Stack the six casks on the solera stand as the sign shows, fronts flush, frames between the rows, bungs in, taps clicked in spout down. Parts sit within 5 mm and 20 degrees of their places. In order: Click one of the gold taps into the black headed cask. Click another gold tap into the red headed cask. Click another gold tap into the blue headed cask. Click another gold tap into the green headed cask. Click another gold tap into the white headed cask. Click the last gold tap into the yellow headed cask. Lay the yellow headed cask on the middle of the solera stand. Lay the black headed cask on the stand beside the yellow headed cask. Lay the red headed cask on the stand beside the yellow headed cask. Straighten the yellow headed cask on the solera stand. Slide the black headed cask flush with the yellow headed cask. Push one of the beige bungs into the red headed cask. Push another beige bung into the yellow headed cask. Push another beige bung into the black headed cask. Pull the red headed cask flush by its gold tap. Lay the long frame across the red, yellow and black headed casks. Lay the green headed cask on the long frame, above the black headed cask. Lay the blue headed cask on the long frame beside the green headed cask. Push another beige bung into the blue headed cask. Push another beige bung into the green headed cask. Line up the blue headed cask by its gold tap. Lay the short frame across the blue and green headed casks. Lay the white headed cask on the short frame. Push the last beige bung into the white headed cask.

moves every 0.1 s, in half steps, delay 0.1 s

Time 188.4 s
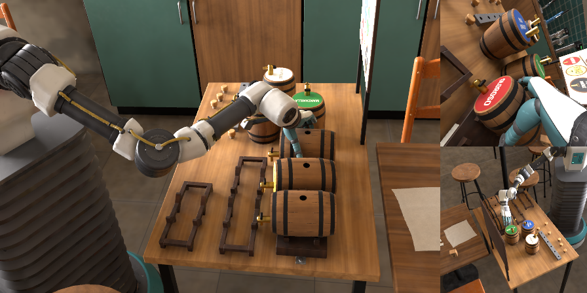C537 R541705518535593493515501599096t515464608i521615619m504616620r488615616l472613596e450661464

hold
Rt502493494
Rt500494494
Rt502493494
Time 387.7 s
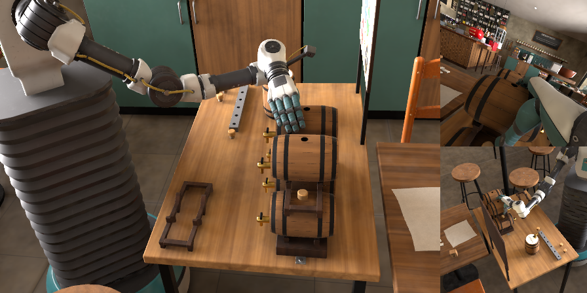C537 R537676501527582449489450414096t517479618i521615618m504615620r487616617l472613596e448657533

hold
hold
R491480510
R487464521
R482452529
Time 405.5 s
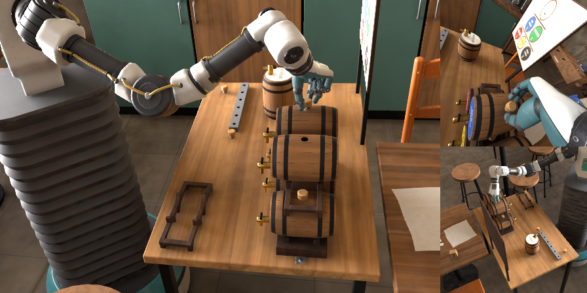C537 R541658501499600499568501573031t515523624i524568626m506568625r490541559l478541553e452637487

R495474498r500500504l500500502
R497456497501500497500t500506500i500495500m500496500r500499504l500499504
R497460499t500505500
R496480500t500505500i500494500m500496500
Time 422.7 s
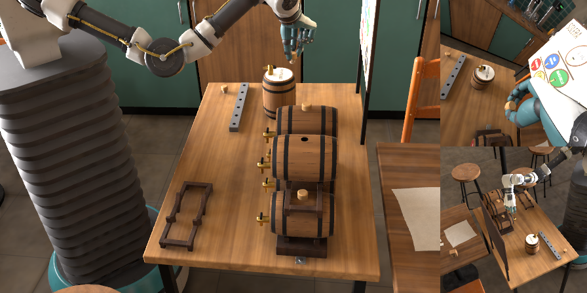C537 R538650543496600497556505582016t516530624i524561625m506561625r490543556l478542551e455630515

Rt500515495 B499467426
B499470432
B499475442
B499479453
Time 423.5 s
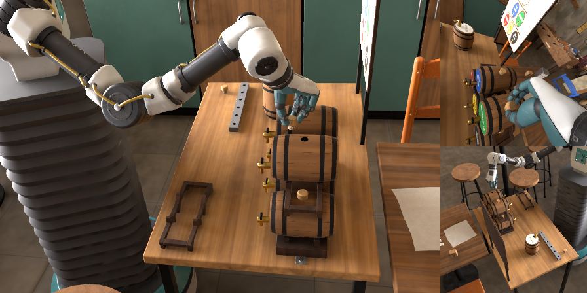C537 R528650471495600499579504561016t515530624i524561625m506561625r490543556l478542551e441630471

hold
hold
hold
R508492492501494497500
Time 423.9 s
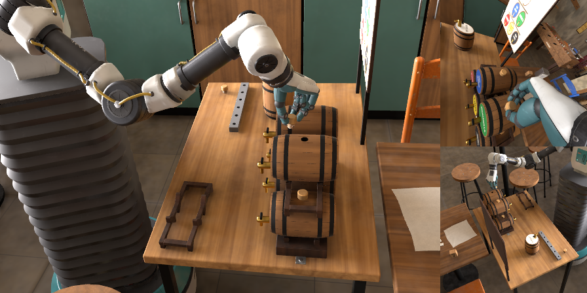C537 R528650472495600498579505561016t515530624i524561625m506561625r490543556l478542551e441630471

R518486492502486495500
R528482490504480494500
R530486488504478494500
R521492489504482494500
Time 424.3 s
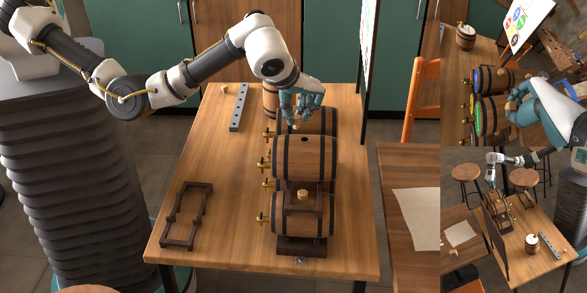C537 R531649470497600500574502567016t515530624i524561625m506561625r490543556l478542551e444626473

R512502493502488495500
R503518497
R497528499
R494522502
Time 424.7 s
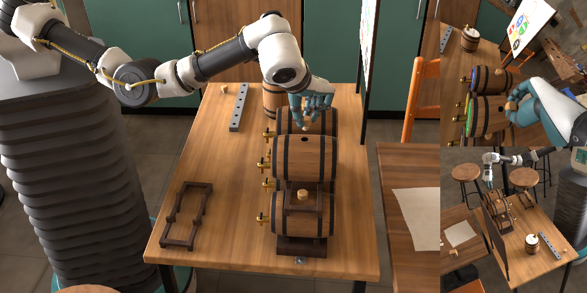C537 R535649468500600502568499573016t515530624i524561625m506561625r490543556l478542551e448620475

hold
hold
hold
hold
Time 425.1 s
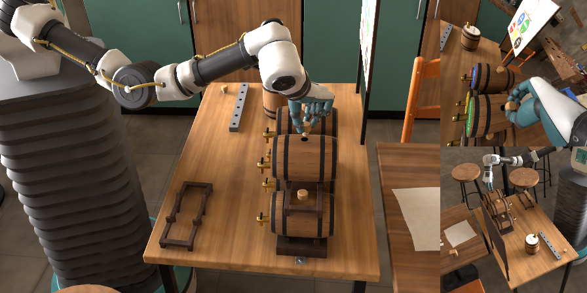C537 R535653468500600502568499573016t515530624i524561625m506561625r490543556l478542551e448622475

hold
hold
hold
R494496502
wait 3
R494502507499500498500
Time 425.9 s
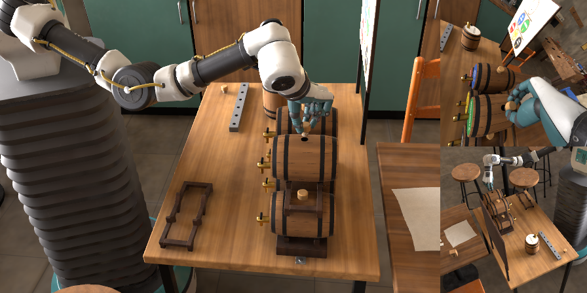C537 R535653468500600502568499573016t515530624i524561625m506561625r490543556l478542551e447622474

R489506511497500497500
R489510511497500497500
R493508505
R499506503
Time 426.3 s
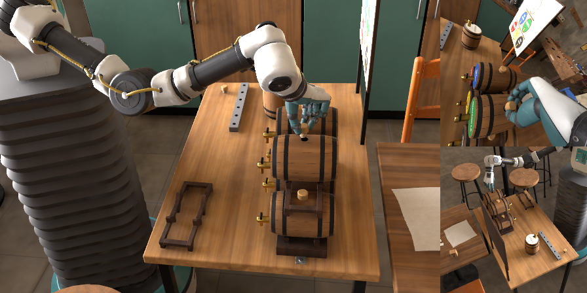C537 R534655470502600500568499573016t515530624i524561625m506561625r490543556l478542551e445626474

R501506502
R502504504
R501506502
R499504503
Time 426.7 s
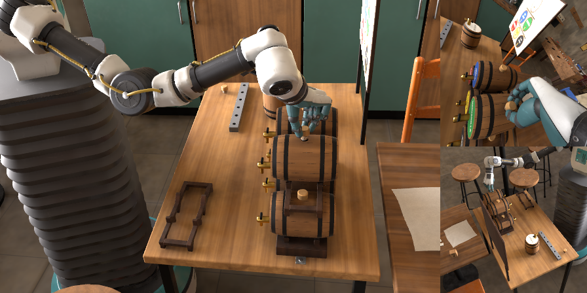C537 R535657470502600500568499573016t515530624i524561625m506561625r490543556l478542551e446625474

R496504502
hold
hold
hold
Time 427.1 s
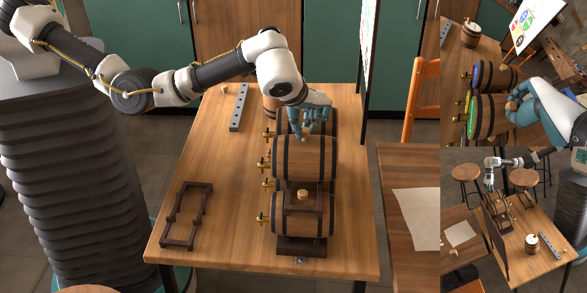C537 R535657470502600500568499573016t515530624i524561625m506561625r490543556l478542551e446625474

R497504503
R496506502
R496508502
hold
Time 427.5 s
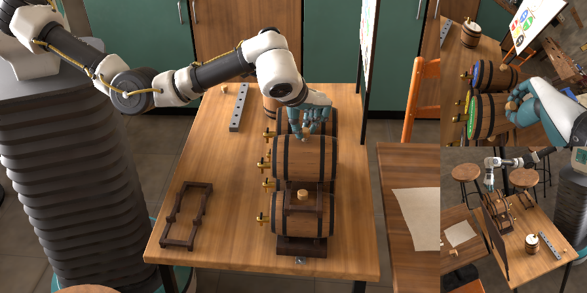C537 R535658470502600500568499573016t515530624i524561625m506561625r490543556l478542551e446626475

hold
Rt500515496m501495498
hold
R497502503t500508498i499496499m500497499
R497498503t501500500i500499500m499500500
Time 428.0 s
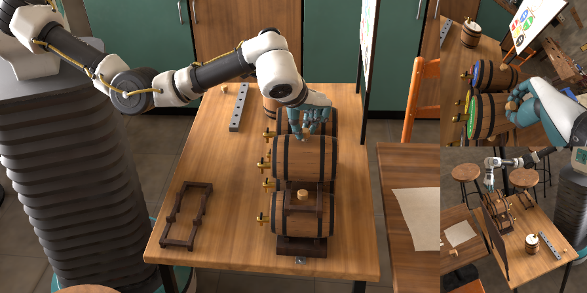C537 R535658470502600500568499573016t515530624i524561625m506561625r490543556l478542551e446626475

Rt500498500i500502500m499502500
Rt500496500i500504500m500504500
Rt500495500i500508500m500507500r500499502l500499501
Rt500495500i500507500r500497503l500500503
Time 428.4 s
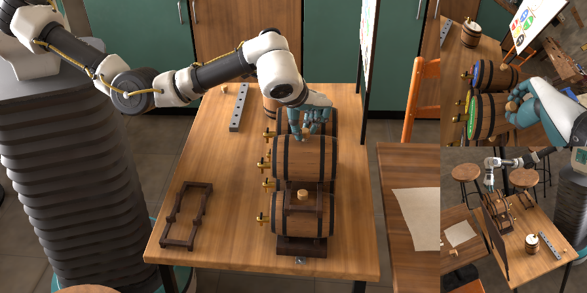C537 R535658470502600500568499573025t515525624i524565625m506565625r490543556l478542551e446626475

R496494502t500498500r500499505l500499504
Rm501502500r500499503l501497504
R496482502t500501500r500501505l501498505
R498462501501500502500r500499505
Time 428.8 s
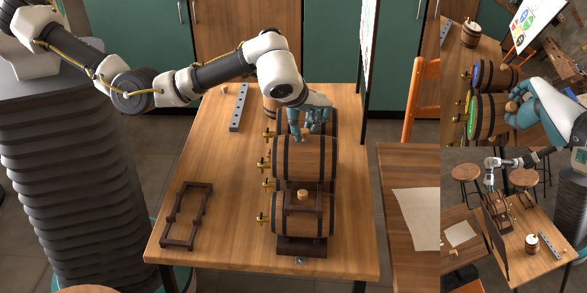C537 R535658470502600500568499573031t515523624i524569625m506569625r490541561l478540556e446626475

R498456501499500503500t500505500i500495500m500496500r500499505l501500503
R496468502
Rt500504500l500500501
Rt500504500i500495500m500496500
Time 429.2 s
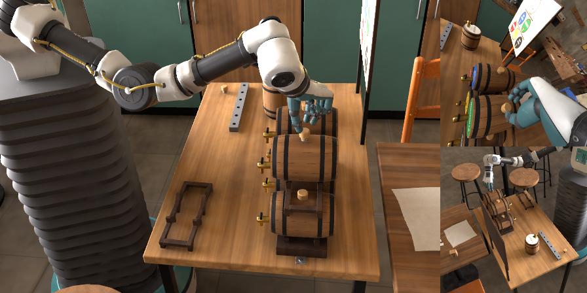C537 R535652470500600500568500573023t515527624i524565625m506566625r490540566l479539559e447623475

Ri500495500m500496500
Rt500504500i500495500m500496500
Rt500504500i500495500m500496500
Rt500504500i500495500m500496500
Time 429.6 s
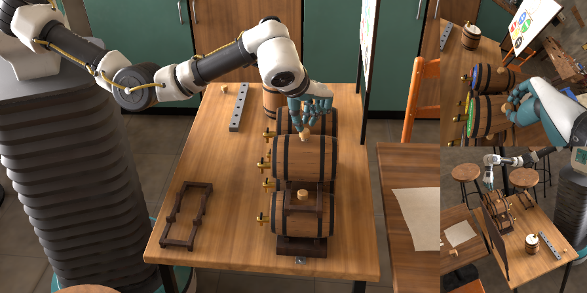C537 R535652469500600500568500573013t515532624i524559625m506561625r490540566l478539560e447623475

Rt500504500i499495500m500496500
Rt500504500i499495500m500496500
Rt500504500i500495500m500496500
Rt500504500i500496500m500496500
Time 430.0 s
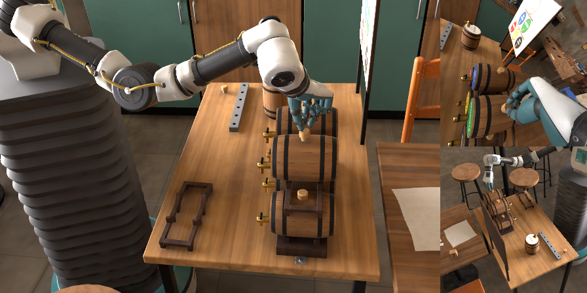C537 R535652469500600500568500573003t515537624i524553626m506556625r490540566l478539560e447623475

Rt500504500m500496500
Rt500504500m500496500
Rt500504500m500496500
Rt500504499i499497499m500498499r500500499
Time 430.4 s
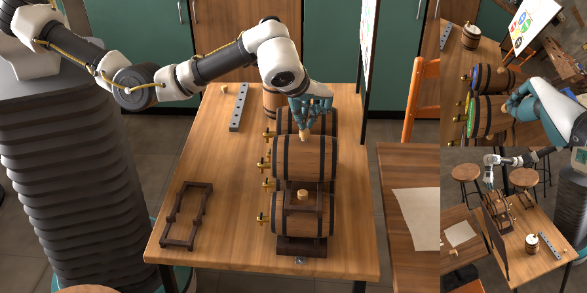C537 R535652469500600500568500573000t515541625i524551626m506551625r490540566l478539560e447623475

Rt501510497i499494498m500496498r500500497l501500498
hold
Rt500503499i500498499m500499500r500500497l501500497
R496498502i499498499r500500497
R496502502t500503499l500500498
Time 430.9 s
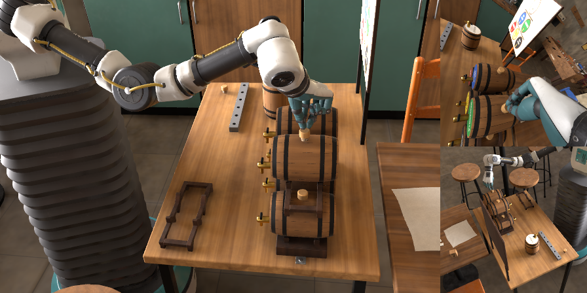C537 R535652469500600500568500573000t515542624i524550625m507551625r490540563l479539557e447623475

R496508500r500501498l500501498
R496512500
R496514502
R496518502t501506498i499497499m499498499
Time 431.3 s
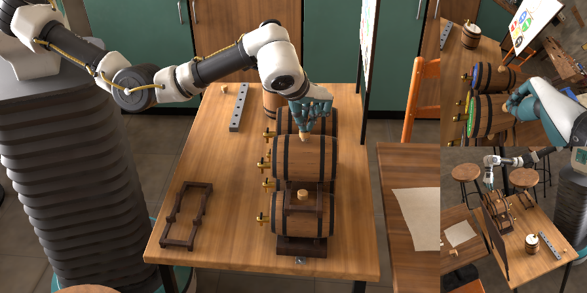C537 R535654469501600500568500573000t515542624i524550625m507551625r490541560l479540555e447623475

R497528503501500502500t501512496i498494498m499495498
R499534503t502515494i498493497m499494497r500501498l500501498
R499536503
R498530501r500501497
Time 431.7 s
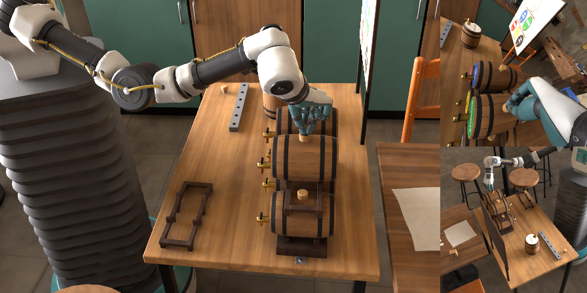C537 R535656469501600500568499573000t515543624i524550625m506550624r490541559l479541553e447624475

R496530502l500501498
hold
Rr499501498
hold
R496516502
R496490502
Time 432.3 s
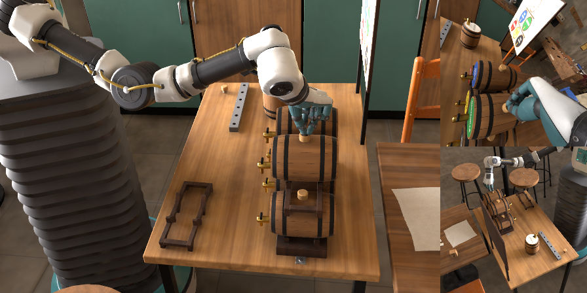C537 R535656469501600500568499573000t515544623i524549625m506550624r490543556l478542551e447623475

R495470504498498501500t502510496i499496498m500497498r500500501
R493456509497496497500t501499499i500505500m501506500r500499502l500500501
R481458521494492490500t500485501i502515501m501516501r500498505l501499504
R465476536489484485500t500481501i500517500m501518501r500498508l501498505
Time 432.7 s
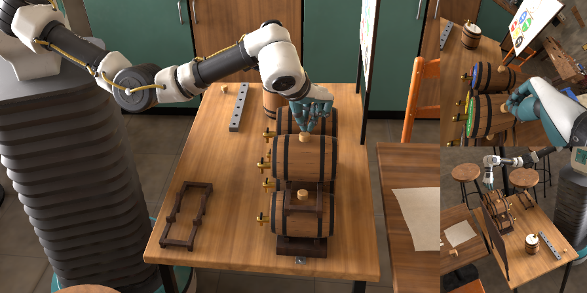C537 R535653469501600500568500574000t515544623i524551625m506551624r490542557l478542552e447623475

R452496546486478478500i500515500m500514501r500499507
R446508553485474474500
R442516559484472472500r500500502l500500502
R441520561485472469500
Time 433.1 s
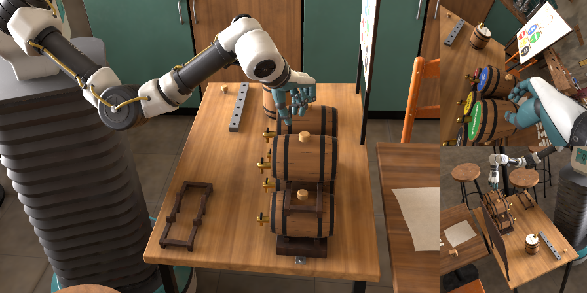C537 R528651477515599492557498582028t515526624i524569625m506569625r490540565l479540556e437634469

R441524561485474469500r500500501l500500502
R440526560485474469500
R442530559487474469500l500499501
R445536560487472469500
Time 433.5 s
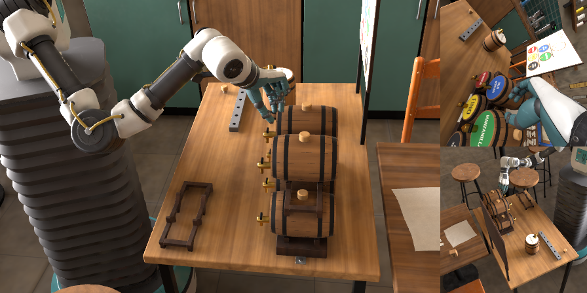C537 R516657489539591486539497592030t515525624i524570625m506570625r490540566l478540559e417644461

R452546557489474468500
R461556557489474468500
R471558549490478470500
R477554544490480472500
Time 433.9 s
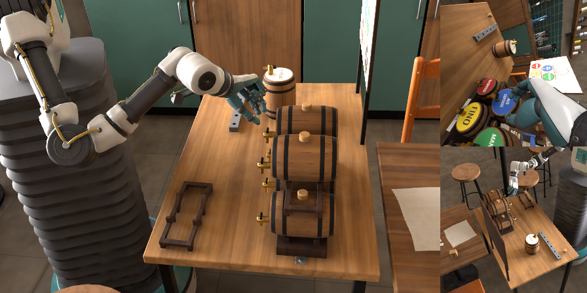C537 R508666500560579488522498597030t515525624i524570625m506570625r490540566l478539559e403653462

R492546532493486479500
R511542517
R521530504498498496500
hold
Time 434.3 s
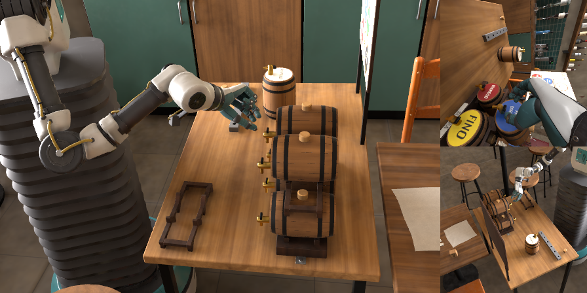C537 R508675505570571490514499599030t515525624i524570625m506570625r490540566l478539559e399658469

R505504502
R499498503
hold
hold
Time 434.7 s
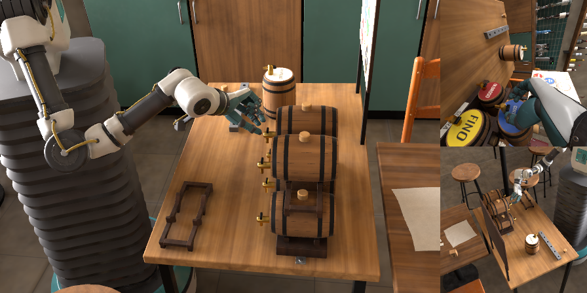C537 R510676505570571490514500599030t515525624i524570625m506570625r490540566l478539559e399659470

hold
R501498502
R503498501
hold
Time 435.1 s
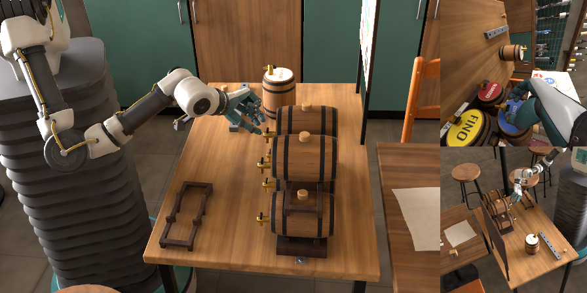C537 R510676504570571490514500599030t515525624i524570625m506570625r490540566l478539559e399659470

hold
hold
R509506501
R520518500
R526526500
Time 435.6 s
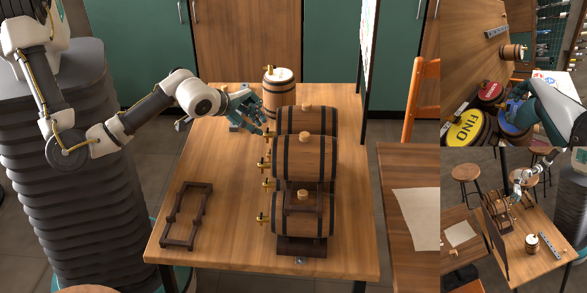C537 R511677504570571490514500599030t515525624i524570625m506570625r490540566l478539559e400659470

R526526500
R523520499
R517516499
R510508502
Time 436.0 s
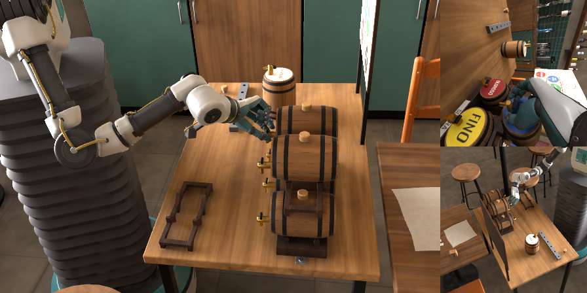C537 R516682504570571490514500599030t515525624i524570625m506570625r490540566l478539559e403660475

hold
hold
R498498501t500504500i500496500m500495500
hold
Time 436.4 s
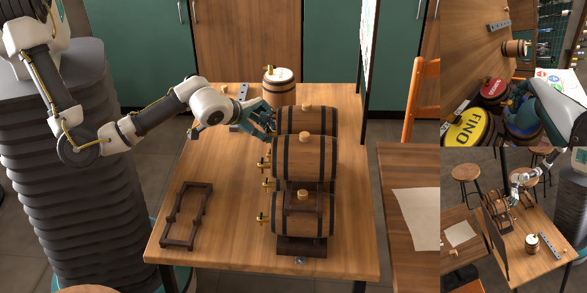C537 R517683504570571490514500599029t515525624i524569625m506569625r490540566l478539559e405660476

R498498501t500504500i500496500m500495500
Rt500504500i500496500m500495500
Rt500504500i500496500m500495500
Ri500496500m500495500
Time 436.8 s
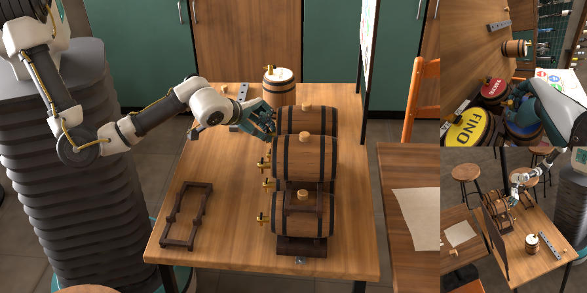C537 R517683504570571490514500599019t515530624i524564625m506563626r490540566l478539559e404660476

Rt500504500i500495500m500494500
Rt500499500i500495500m500499499
Ri500495500m500500499
Ri500495500
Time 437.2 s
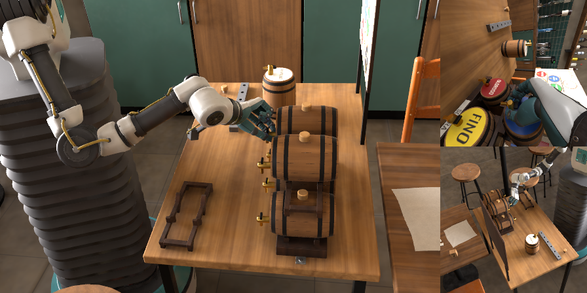C537 R517683504570571490514500599014t515530625i524558625m506560625r490540566l478539559e404660476

Rt500502500i499499500m500499500
Rt500510497i499497498m500495498r500500499l501500499
Rt501514496i498495497m500493497r500500497l501500497
Rt501511497i499495498m500494498
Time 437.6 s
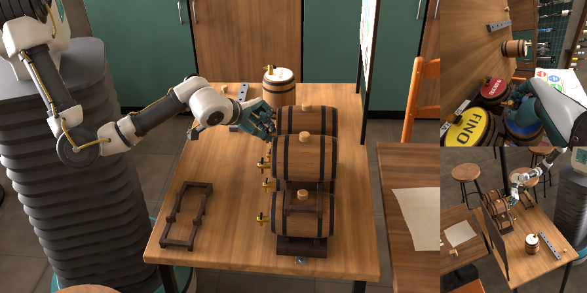C537 R517683504570571490514500599011t515532624i524557625m507559625r490540565l479539558e404660476

Rt501512497i499494498m499493497r500500497
Rt501514496i499493498m499492497r500500497l501501498
Rl501501498
Rr500500497l500501498
Rt501515495r500500497l500500498
Ri498493497l500500498
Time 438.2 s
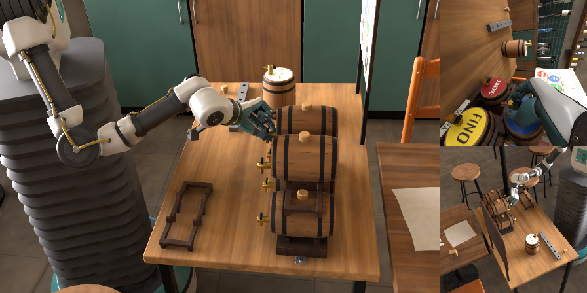C537 R517683504570571490514500599010t515533624i524557625m506559625r490540560l479540554e404660476

Rt502516495m500492496r500501497l500501498
R498496505l500501498
Rt502517494i498492497m499491496
R497496508r500501499l500501499
R496496506
